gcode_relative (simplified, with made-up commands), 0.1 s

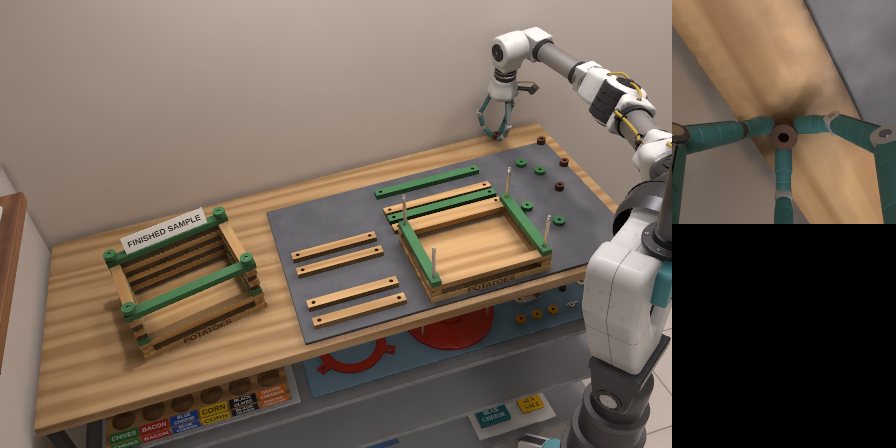R 654 -624 24, 9 -5 -99, 4 100 -5, 18, tips 0 -16 199, 13 8 199, -14 7 199. Base. Camera -151 800 1144, 55 -50 -66, -74 -67 -11

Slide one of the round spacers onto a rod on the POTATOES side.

G91 G1 X-7.9 Y8.7 Z15.8 A-0.5 B0.1 C1.5 S3.8
